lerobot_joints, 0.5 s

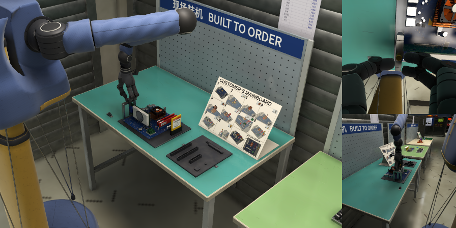R joints 97 36 -123 130 -63 -14 -86, 527 -155 127, 0 2 -100, -10 -100 -2, 15, tips 0 -20 158, 15 18 161, -15 17 160. Torso joints 847. Base. Camera -778 -1670 1309, 62 56 -54, 67 -74 1
{"j1.pos": 97.1, "j2.pos": 35.7, "j3.pos": -123.3, "j4.pos": 129.5, "j5.pos": -62.6, "j6.pos": -13.7, "j7.pos": -85.8, "grip.pos": 10, "thumb_x.pos": 0.0, "thumb_y.pos": -19.5, "thumb_z.pos": 158.4, "index_x.pos": 15.2, "index_y.pos": 18.3, "index_z.pos": 160.7, "middle_x.pos": -15.2, "middle_y.pos": 16.7, "middle_z.pos": 159.6, "t1.pos": 846.5, "forward.pos": 0.0, "left.pos": 0.0, "turn_left.pos": 0.0}

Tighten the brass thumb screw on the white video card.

{"j1.pos": 98.6, "j2.pos": 35.6, "j3.pos": -125.6, "j4.pos": 129.4, "j5.pos": -60.6, "j6.pos": -13.2, "j7.pos": -131.8, "grip.pos": 10, "thumb_x.pos": 0.0, "thumb_y.pos": -20.4, "thumb_z.pos": 159.2, "index_x.pos": 15.2, "index_y.pos": 18.4, "index_z.pos": 160.5, "middle_x.pos": -15.2, "middle_y.pos": 16.4, "middle_z.pos": 159.3, "t1.pos": 846.8, "forward.pos": -0.1, "left.pos": 0.1, "turn_left.pos": 0.0}
